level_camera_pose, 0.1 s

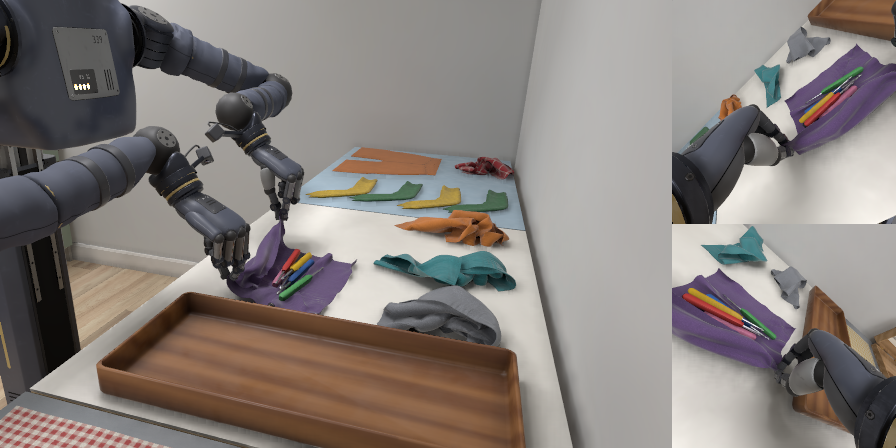R -160 353 723, 4 100 -1, 94 -4 -34, 0, tips 16 40 123, 17 54 124, 7 45 63, -10 43 56, -22 42 51. L -96 323 939, 4 100 -1, -93 4 36, 0, tips 15 -40 126, 16 -52 126, 6 -45 63, -10 -43 56, -22 -42 51. Base. Camera 401, 1 34 94, 100 -4 0
R460588431504600499594496466000t500500500i500500500m500500500r500500500l500500500 L476581485504600499407504536000t500500500i500500500m500500500r500500500l500500500 B500500500

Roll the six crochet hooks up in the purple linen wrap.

Rt501513495i502488495 Lt502479492i504521492l501500500
